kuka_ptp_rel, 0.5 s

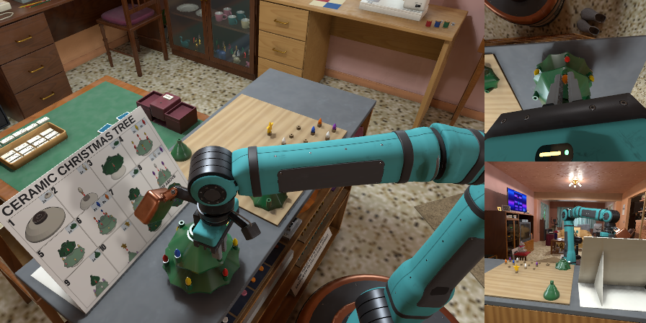R joints -25 -15 111 0 83 25, 465 190 135, 0 0 -100, 0 100 0, 11. Camera 227 590 812, 31 -67 -67, -91 -41 -1

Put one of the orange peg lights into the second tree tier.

PTP_REL {A1 -0.02, A2 0.05, A3 0.01, A4 0.00, A5 -0.01, A6 0.02}
GRIP(22.1)
